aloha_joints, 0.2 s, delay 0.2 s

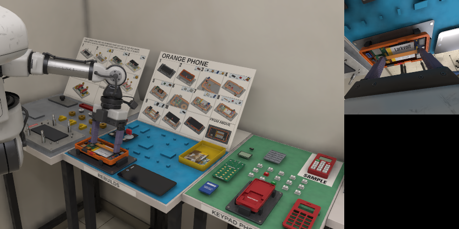R joints -69 106 92 116 -115 -91 -45, 611 73 50, -26 -1 -96, -1 -100 1, 94. Torso joints 554. Base. Camera -25 -634 550, 75 53 -39, 59 -81 3
[-1.201, 1.857, 1.605, 2.032, -2.015, -1.593, -0.784, 0.85, 0.554, 0.000, 0.000, 0.000]

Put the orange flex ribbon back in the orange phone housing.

[-1.190, 1.849, 1.640, 2.033, -1.994, -1.565, -0.785, 0.77, 0.554, 0.000, 0.000, 0.000]
